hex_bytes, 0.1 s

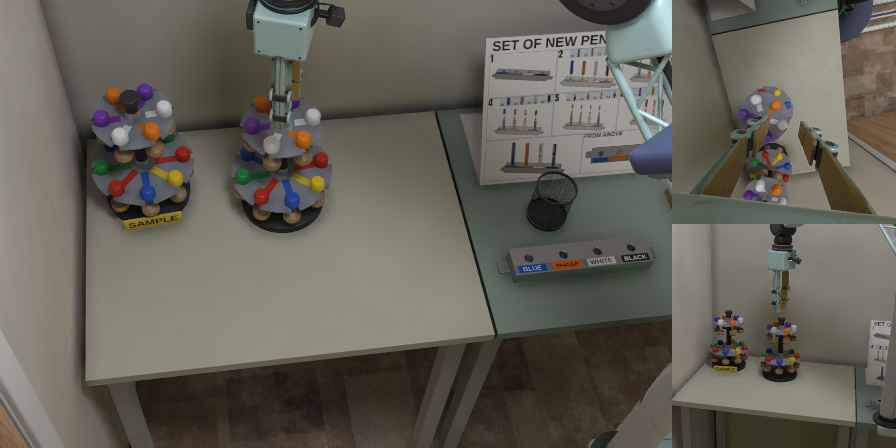R -31 1155 1039, -1 100 1, -17 0 -99, 60. Camera 2296, 4 82 57, 100 -5 0

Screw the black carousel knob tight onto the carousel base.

8158507E88037FD7AAA8B
